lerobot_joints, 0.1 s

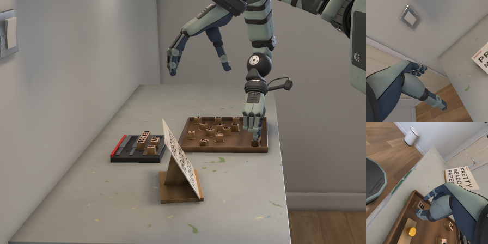R joints 121 19 -37 129 -59 -4 -106, 317 -265 39, 0 1 -100, 39 92 1, 16, tips 13 19 105, 13 60 105, 5 36 62, -8 34 55. L joints 157 33 38 108 50 -13 -21, 521 213 329, 0 0 -100, -100 0 0, 81, tips 13 10 103, 18 -89 104, 3 -89 105, -11 -90 102. Torso joints 725. Base. Camera 642 1304 540, -8 -96 -28, -100 9 -4
{"right_j1.pos": 121.4, "right_j2.pos": 19.4, "right_j3.pos": -37.5, "right_j4.pos": 129.3, "right_j5.pos": -58.7, "right_j6.pos": -3.9, "right_j7.pos": -106.4, "right_grip.pos": 20, "right_thumb_x.pos": 12.6, "right_thumb_y.pos": 19.2, "right_thumb_z.pos": 104.5, "right_index_x.pos": 12.9, "right_index_y.pos": 60.1, "right_index_z.pos": 105.3, "right_middle_x.pos": 5.0, "right_middle_y.pos": 36.4, "right_middle_z.pos": 62.1, "right_ring_x.pos": -8.2, "right_ring_y.pos": 34.0, "right_ring_z.pos": 55.2, "left_j1.pos": 156.8, "left_j2.pos": 32.8, "left_j3.pos": 38.4, "left_j4.pos": 108.4, "left_j5.pos": 50.5, "left_j6.pos": -13.5, "left_j7.pos": -21.0, "left_grip.pos": 100, "left_thumb_x.pos": 12.6, "left_thumb_y.pos": 10.3, "left_thumb_z.pos": 103.3, "left_index_x.pos": 17.7, "left_index_y.pos": -89.0, "left_index_z.pos": 104.3, "left_middle_x.pos": 3.4, "left_middle_y.pos": -89.5, "left_middle_z.pos": 105.3, "left_ring_x.pos": -10.6, "left_ring_y.pos": -90.1, "left_ring_z.pos": 102.1, "t1.pos": 725.4, "forward.pos": 0.0, "left.pos": 0.0, "turn_left.pos": 0.0}

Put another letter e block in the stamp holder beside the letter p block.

{"right_j1.pos": 119.3, "right_j2.pos": 20.1, "right_j3.pos": -36.0, "right_j4.pos": 127.8, "right_j5.pos": -58.4, "right_j6.pos": -3.0, "right_j7.pos": -106.7, "right_grip.pos": 13, "right_thumb_x.pos": 12.6, "right_thumb_y.pos": 23.2, "right_thumb_z.pos": 104.5, "right_index_x.pos": 12.9, "right_index_y.pos": 55.1, "right_index_z.pos": 105.3, "right_middle_x.pos": 5.0, "right_middle_y.pos": 36.4, "right_middle_z.pos": 62.2, "right_ring_x.pos": -8.2, "right_ring_y.pos": 33.6, "right_ring_z.pos": 54.4, "left_j1.pos": 156.8, "left_j2.pos": 32.8, "left_j3.pos": 38.4, "left_j4.pos": 108.4, "left_j5.pos": 50.5, "left_j6.pos": -13.5, "left_j7.pos": -21.0, "left_grip.pos": 100, "left_thumb_x.pos": 12.6, "left_thumb_y.pos": 10.3, "left_thumb_z.pos": 103.3, "left_index_x.pos": 17.8, "left_index_y.pos": -89.0, "left_index_z.pos": 104.3, "left_middle_x.pos": 3.4, "left_middle_y.pos": -89.5, "left_middle_z.pos": 105.3, "left_ring_x.pos": -10.6, "left_ring_y.pos": -90.1, "left_ring_z.pos": 102.1, "t1.pos": 725.4, "forward.pos": 0.0, "left.pos": 0.0, "turn_left.pos": 0.0}
